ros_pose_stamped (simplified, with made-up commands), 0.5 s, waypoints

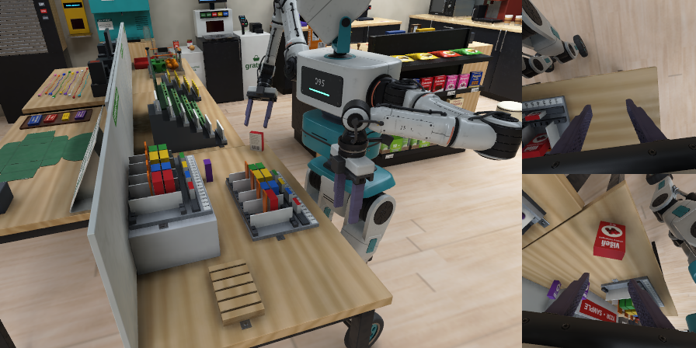R 167 -385 137, 52 41 -75, -62 78 0, 77. L 330 340 163, 0 0 -100, 24 97 0, 67. Base. Camera 912 887 706, -45 -75 -49, -85 53 -3
right_pose: {position: {x: 0.1670, y: -0.3854, z: 0.1368}, orientation: {x: -0.308, y: 0.882, z: 0.117, w: 0.335}}
right_gripper: {position: 0.0765}
left_pose: {position: {x: 0.3304, y: 0.3402, z: 0.1630}, orientation: {x: 0.122, y: 0.993, z: 0.001, w: 0.002}}
left_gripper: {position: 0.0665}
base: {forward: 0.0000, left: 0.0000, turn_left: 0.000}

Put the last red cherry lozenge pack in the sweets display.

right_pose: {position: {x: 0.1527, y: -0.4079, z: 0.1162}, orientation: {x: -0.282, y: 0.890, z: 0.111, w: 0.341}}
left_pose: {position: {x: 0.3304, y: 0.3404, z: 0.1626}, orientation: {x: 0.122, y: 0.993, z: 0.001, w: 0.002}}
base: {forward: -0.0002, left: 0.0000, turn_left: 0.000}
